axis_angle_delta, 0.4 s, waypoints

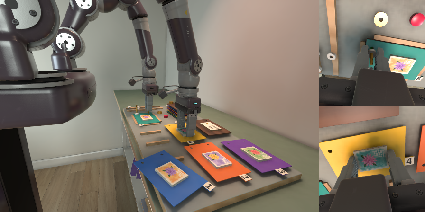R 446 -80 42, 1 0 -100, 0 -100 0, 58. L 383 186 54, -1 0 -100, 0 -100 0, 16. Base. Camera 185 -514 261, 33 91 -26, 94 -34 3

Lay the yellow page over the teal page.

right position: 0.1 -0.1 0.0; rotation: 0.74 0.23 0.64 0.1; gripper: 5.5
left position: 0.0 -0.1 -1.7; rotation: -0.10 -0.99 0.01 0.2; gripper: 1.5
base: 0.0 0.0 0.0
